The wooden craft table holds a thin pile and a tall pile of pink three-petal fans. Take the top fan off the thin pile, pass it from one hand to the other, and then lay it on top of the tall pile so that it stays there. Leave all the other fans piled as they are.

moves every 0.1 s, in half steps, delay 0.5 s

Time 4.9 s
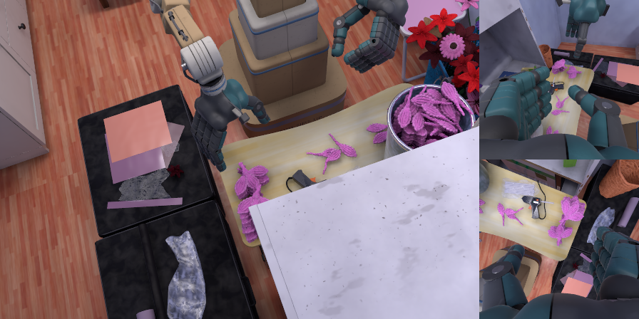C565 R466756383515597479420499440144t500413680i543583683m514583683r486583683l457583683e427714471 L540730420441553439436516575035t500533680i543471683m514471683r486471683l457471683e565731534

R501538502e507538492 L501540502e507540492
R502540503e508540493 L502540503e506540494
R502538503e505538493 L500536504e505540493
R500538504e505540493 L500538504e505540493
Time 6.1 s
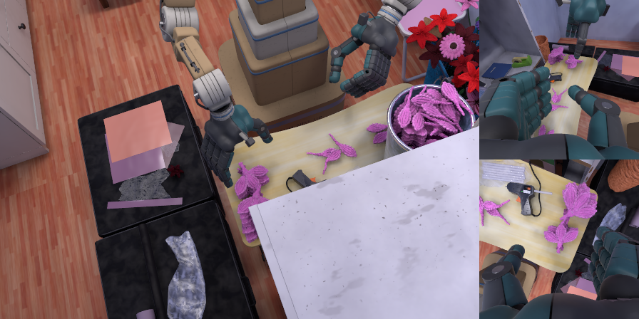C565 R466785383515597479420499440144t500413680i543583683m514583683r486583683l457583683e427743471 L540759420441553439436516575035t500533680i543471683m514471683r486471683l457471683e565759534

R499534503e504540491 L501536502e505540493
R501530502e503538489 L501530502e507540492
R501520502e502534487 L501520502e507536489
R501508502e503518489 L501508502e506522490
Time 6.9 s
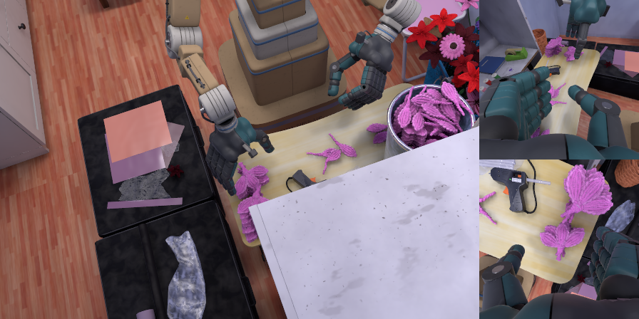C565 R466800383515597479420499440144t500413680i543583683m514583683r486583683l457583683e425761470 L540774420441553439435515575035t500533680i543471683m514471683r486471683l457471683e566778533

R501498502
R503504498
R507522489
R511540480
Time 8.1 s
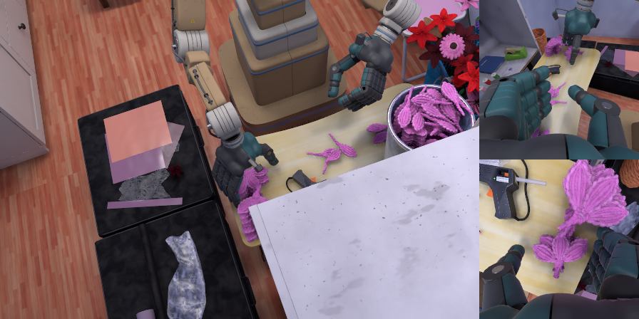C565 R469812377515597479420499440144t500413680i543583683m514583683r486583683l457583683e431761468 L540775420441553438436516575035t500533680i543471683m514471683r486471683l457471683e566778533

Rt500505500i500495500m500495500r500495500l500495500
R501498502t500510500i500490500m500490500r500490500l500490500
R501500502t500512500i500488500m500488500r500488500l500488500
Rt500512500i500488500m500488500r500488500l500488500
Ri500499500m500499500r500499500l500499500
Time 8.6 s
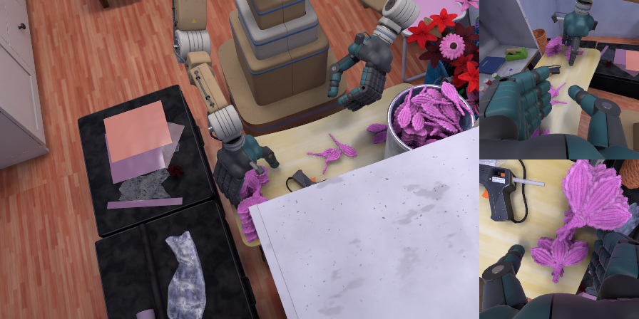C565 R469813376514597478420499440144t500413680i543583683m514583683r486583683l457583683e431761468 L540775420441552438436516575035t500533680i543471683m514471683r486471683l457471683e566779533

Rt500501500i500500501m500500501r500500501l500500501
Rt500503501i500500501m500500501r500500501l500500501
Rt500504501i500497500m500496500r500496500l500497500
hold
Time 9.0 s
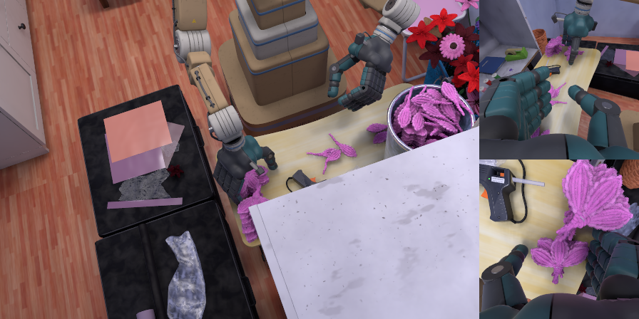C565 R469814376514597478420499440122t500424681i543572683m514572683r486572683l457572683e432761468 L540775420441552438436516575035t500533680i543471683m514471683r486471683l457471683e566779533

Rt500506501i500496500m500496500r500496500l500497500
Rt500507501m500496500r500496500l500496500
Ri500496500
R500492504
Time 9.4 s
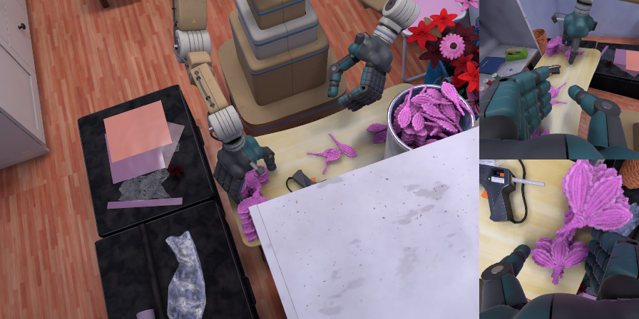C565 R469814376514597478420498440120t500426681i543572684m514572684r486572684l457572684e432761468 L540775420441552438436516575035t500533680i543471683m514471683r486471683l457471683e566779533

R500484507t500507500m500496500r500496500
R497474511i500497500l500497500
R496460521i500496500m500496500r500496500l500496500
R502444531500504500500t500507500m500495500r500495500
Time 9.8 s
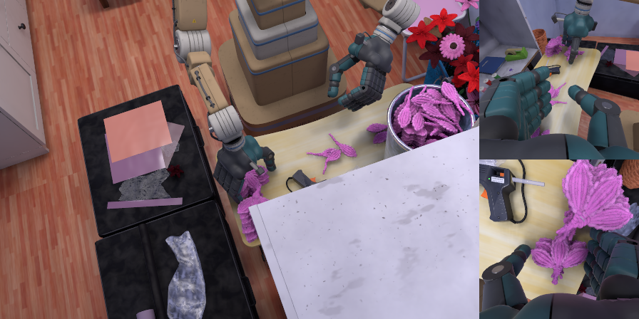C565 R469814376514597478420498440117t500427681i543570684m514570684r486570684l457570684e432761468 L540775420441552438436516575035t500533680i543471683m514471683r486471683l457471683e566779533

R520426539498514501500
R535426540501524502500t500508501i500496501m500495501r500495501l500496501
R535446535503530501500
R529474525503534498500i500495500m500495500r500495500l500495500
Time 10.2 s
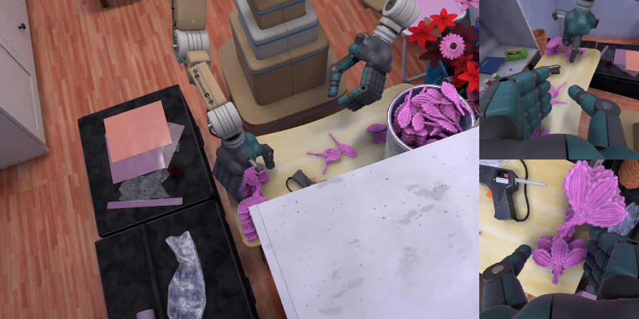C565 R469809378514596478420498440114t500429680i543568683m514568683r486568683l457568683e430762469 L540775420441552438436516575035t500533680i543471683m514471683r486471683l457471683e566779533

R523490516505536497500
R526494508505536497500 L500498500
R528494504503536498500i500498500m500498500r500498500l500498500 L500506496
R533492501502536496500t500504500i500499500m500499500r500499500l500499500 L499512491
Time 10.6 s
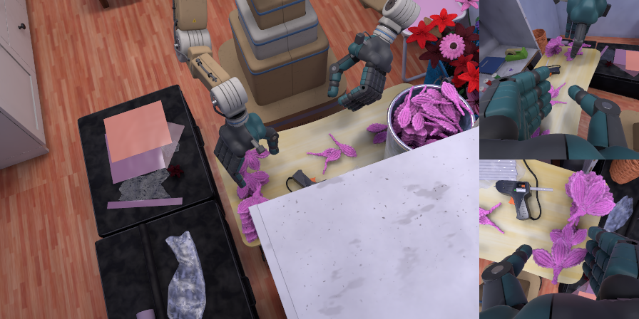C565 R474795386510596475411498454110t500430680i543566684m514566684r486566684l457566684e433764470 L540775420441552438436516575035t500533680i543471683m514471683r486471683l457471683e566779533

R537488499501536495500t500503500 L499518487
R539488500501536497500t500501500i500500501m500500501r500500501l500500501 L499520487
R541486499501536497500 L499522487
R544488500501536497500t500500501 L498522485
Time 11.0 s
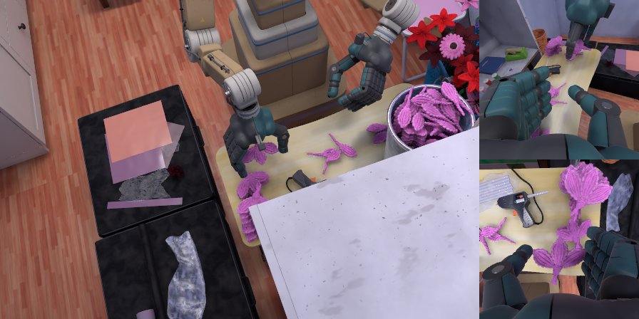C565 R479794388506597476402501480107t500431681i543564683m514564683r486564683l457564683e441764471 L540776420441552438436516575035t500533680i543471683m514471683r486471683l457471683e565779533

R546488499501536497500r500499500 L498522485
R549490501499536498500t500503501i500499500m500499500l500499500 L497522488
R550490503500536500500t500507501i500498500m500498500r500498500l500498500 L497522490
R552492506501536502500t500507500i500497500m500497500l500497500 L497518490
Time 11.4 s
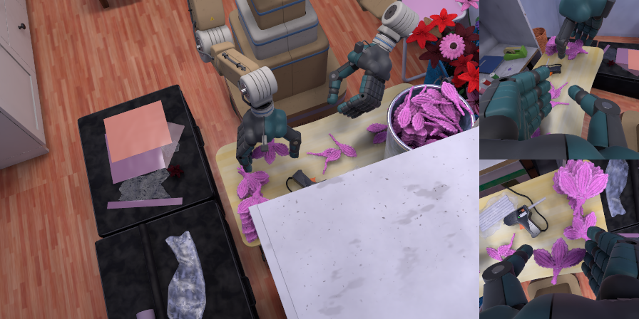C565 R487793387502597476400504508108t500431680i543565684m514565684r486565684l457565684e451763469 L540780416441552438436516575035t500533680i543471683m514471683r486471683l457471683e564778532

R553494508501536502500r500497500 L497516490
R554498513500534504500 L499510494
R550500515500532504500 L499502498
R548500518500530507500t500503500r500498500
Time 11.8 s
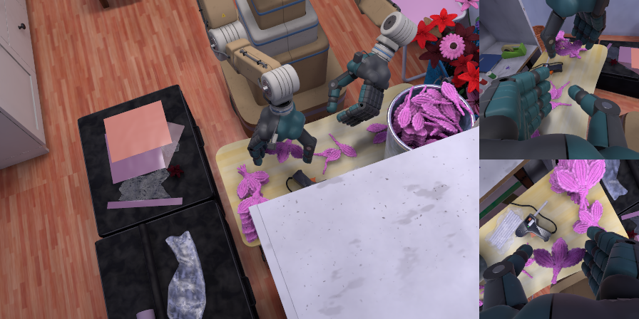C565 R498791387496597477407505536107t500431681i543565684m514565684r486565684l457565684e462759468 L539786413441552438436516575035t500533680i543471683m514471683r486471683l457471683e563778531

R541500518500524507500t500501500i500499500m500499500r500499500l500499500
R530500515499518505500
Rt500499500
R502496503i500500499m500500499r500500499l500500499
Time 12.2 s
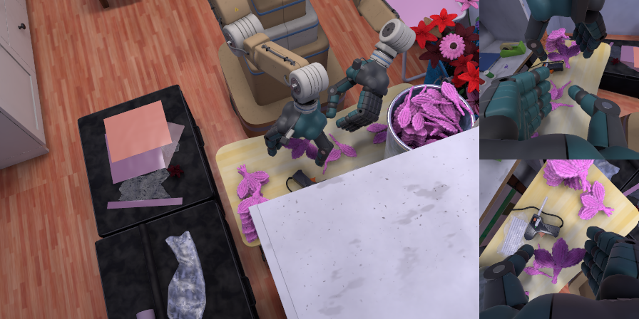C565 R509791389487597480419502559105t500433681i543564684m514564684r486564684l457564684e474753468 L539789411441552438436516575035t500533680i543471683m514471683r486471683l457471683e563778530

Rt500499500
hold
Rt500499500
Rt500500499
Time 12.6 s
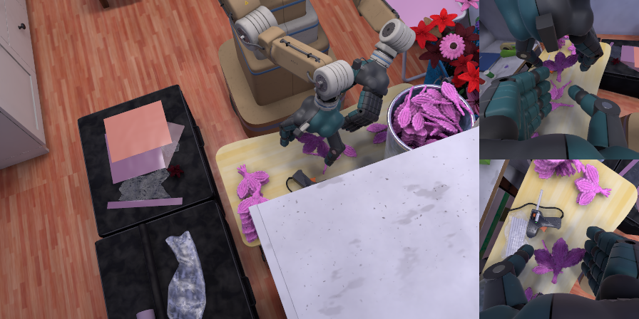C565 R516792392480596482429498570105t500433681i543564684m514564684r486564684l457564684e481750468 L539789411441552438435516575035t500533680i543471683m514471683r486471683l457471683e563778530

R497498502
R496498500 L496496500
R497498502500502500500
R498496501
hold
